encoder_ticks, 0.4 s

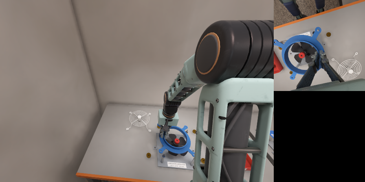R joints -5 22 -1 124 1 34 3, 417 26 966, 0 0 -100, -1 100 0, 4. Torso joints 422. Base. Camera 7 144 1574, 81 9 -59, 11 -99 0
1995,2297,2037,3464,2058,2432,2078,4,422,0,0,2048

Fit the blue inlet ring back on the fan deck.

2024,2322,2033,3466,2055,2406,2045,0,422,0,0,2048
